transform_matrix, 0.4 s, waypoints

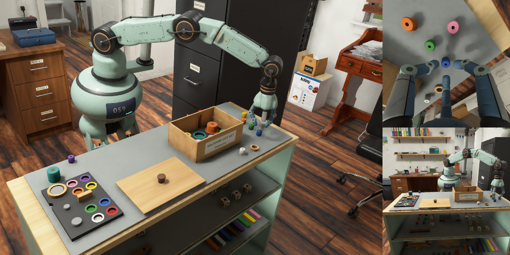R 552 387 859, 1 1 -100, 97 26 1, 33, tips 0 -25 147, 21 12 146, -21 12 146. Base. Camera 1260 -538 1506, -67 53 -52, 59 81 6
matrix: -0.260 0.966 0.007 0.552 0.966 0.260 0.006 0.387 0.004 0.008 -1.000 0.859; gripper: 0.033; thumb: 0.000 -0.025 0.147; index: 0.021 0.012 0.146; middle: -0.021 0.012 0.146
base: 0.000 0.000 0.000

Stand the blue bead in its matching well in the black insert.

matrix: -0.260 0.965 0.007 0.552 0.965 0.260 0.006 0.386 0.004 0.009 -1.000 0.842
